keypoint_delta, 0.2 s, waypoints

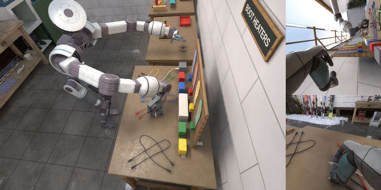R -21 1103 662, 15 85 -50, -99 15 -3, 0, tips 24 45 133, 27 71 135, 9 54 85. L 297 873 1316, 72 7 -69, 54 57 62, 10, tips 24 -36 133, 26 -80 135, 8 -54 93. Base. Camera 1127, -9 78 62, 99 11 0

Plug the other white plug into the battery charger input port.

R503482507499500499499500499t501504499i501495498m500500496 L500501502502503501497497495t500500500i500500500m500500500 B500500500
